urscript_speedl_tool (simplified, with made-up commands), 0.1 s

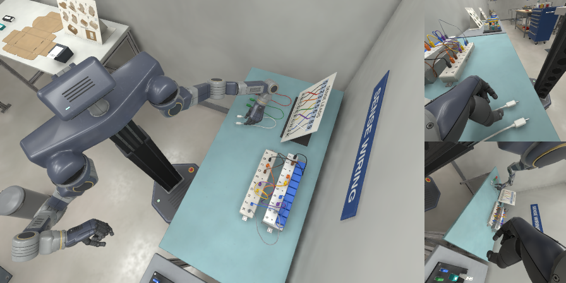R -495 874 52, 46 82 -33, 58 0 81, 14, tips 15 26 124, 15 68 125, 6 43 74, -10 40 66, -22 39 59. L 58 1173 699, -49 87 8, 16 0 99, 14, tips 15 -26 124, 15 -68 125, 6 -43 74, -10 -41 66, -21 -39 59. Base. Camera 1222, -11 89 44, 99 12 0

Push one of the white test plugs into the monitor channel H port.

right: speedl(in_tool([-0.002, -0.002, 0.003, 0.00, 0.00, 0.00]), a=5)
right: rq_move(217)
right: set_thumb([0.000, 0.000, 0.000])
right: set_index([0.000, 0.000, 0.000])
right: set_middle([0.000, 0.000, 0.000])
right: set_ring([0.000, 0.000, 0.000])
right: set_little([0.000, 0.000, 0.000])
left: speedl(in_tool([0.046, 0.001, 0.046, 0.00, 0.00, 0.00]), a=5)
left: rq_move(218)
left: set_thumb([0.000, 0.000, 0.000])
left: set_index([0.000, 0.000, 0.000])
left: set_middle([0.000, 0.000, 0.000])
left: set_ring([0.000, 0.000, 0.000])
left: set_little([0.000, 0.000, 0.000])
set_base([0.000, 0.000, 0.00])
